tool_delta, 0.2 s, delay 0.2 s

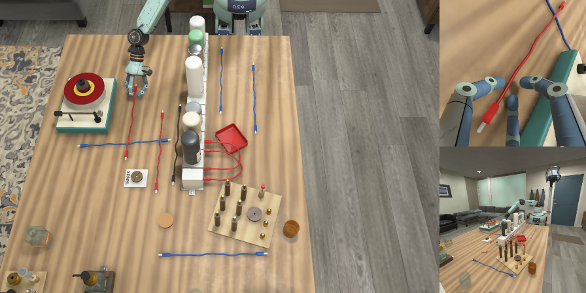R -396 1441 1110, -15 74 -66, -92 -35 -18, 26, tips 0 -22 147, 18 10 146, -18 11 146. Base. Camera 1469, 0 87 50, 100 0 0

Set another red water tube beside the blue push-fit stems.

R497498504500500500502t500499500i501501500m499501500
